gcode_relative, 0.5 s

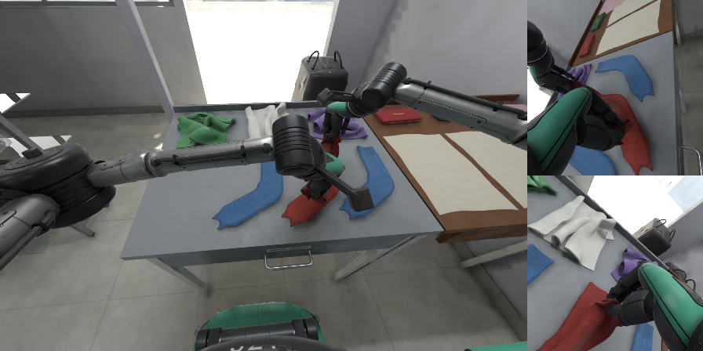R 577 -247 907, -3 0 -100, 100 2 -3, 0, tips 16 37 125, 22 52 126, 5 50 127, -12 47 122, -28 49 109. L 377 -161 907, 0 -2 -100, -57 82 -2, 0, tips 13 -37 125, 18 -51 125, 3 -49 125, -12 -47 122, -27 -49 109. Base. Head -5 42. Camera 147 -7 1266, 63 -6 -77, -9 -100 1

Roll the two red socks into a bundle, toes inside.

T1 G91 G1 X-6.8 Y-29.3 Z-9.1
T2 G91 G1 X-5.9 Y-28.0 Z-10.1 A0.0 B0.0 C0.0 S0.4
